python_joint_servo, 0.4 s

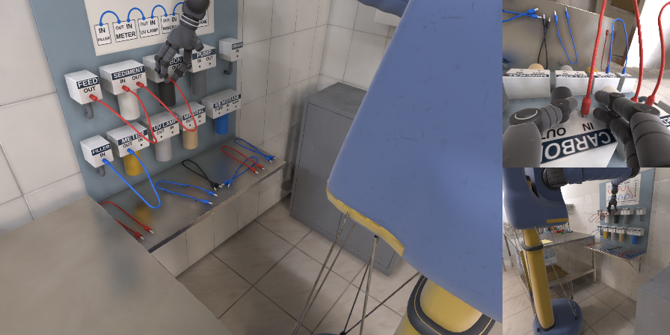R joints 95 22 -92 88 -66 3 60, 893 84 1219, 19 36 -91, -15 93 33, 24, tips 0 -24 176, 15 23 178, -15 22 178. Torso joints 896. Base. Camera -124 678 1644, 58 -58 -57, -69 -73 4
arm.servo_j([1.663, 0.386, -1.614, 1.532, -1.147, 0.045, 1.052])
arm.gripper.move(0.024)
arm.move_thumb(0.000, -0.024, 0.176)
arm.move_index(0.015, 0.023, 0.178)
arm.move_middle(-0.015, 0.022, 0.178)
torso.move(0.896)
base.move(0.000, 0.000, 0.000)

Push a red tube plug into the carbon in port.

arm.servo_j([1.648, 0.416, -1.601, 1.618, -1.126, -0.048, 1.153])
arm.move_thumb(0.000, -0.023, 0.176)
arm.move_index(0.015, 0.022, 0.178)
arm.move_middle(-0.015, 0.023, 0.178)
